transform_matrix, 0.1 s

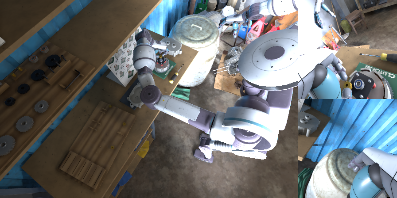R 299 -654 151, 0 0 -100, 94 -35 0, 119, tips 21 -14 152, 30 130 154, 6 130 155. L 691 -258 98, 0 -1 -100, 69 73 0, 10, tips 24 -37 133, 26 -80 136, 8 -54 92. Base. Camera 324 556 1185, 23 -37 -90, -89 -44 -5
right matrix: 0.349 0.937 -0.004 0.299 0.937 -0.349 -0.003 -0.654 -0.004 -0.003 -1.000 0.151; gripper: 0.119; thumb: 0.021 -0.014 0.152; index: 0.030 0.130 0.154; middle: 0.006 0.130 0.155
left matrix: -0.726 0.687 -0.002 0.691 0.687 0.726 -0.005 -0.258 -0.002 -0.005 -1.000 0.098; gripper: 0.010; thumb: 0.024 -0.037 0.133; index: 0.026 -0.080 0.136; middle: 0.008 -0.054 0.092
base: 0.000 0.000 0.000

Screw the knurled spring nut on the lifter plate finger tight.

right matrix: 0.349 0.937 -0.005 0.299 0.937 -0.350 -0.003 -0.654 -0.005 -0.003 -1.000 0.151
left matrix: -0.751 0.660 -0.002 0.691 0.660 0.751 -0.007 -0.258 -0.003 -0.007 -1.000 0.092; index: 0.026 -0.080 0.135; middle: 0.008 -0.054 0.093
